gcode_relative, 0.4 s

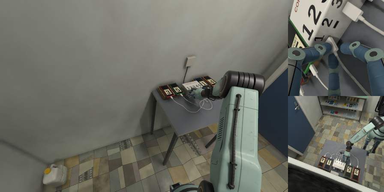R 579 -418 51, 72 1 -70, -70 0 -72, 13, tips 0 -17 146, 14 9 147, -11 1 145. Base. Camera 49 184 713, 68 -23 -70, -32 -95 0

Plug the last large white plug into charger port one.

G91 G1 X-3.6 Y0.6 Z-0.3
M100 (index) 0.5 -1.2 0.0
M100 (middle) -4.3 2.2 1.7
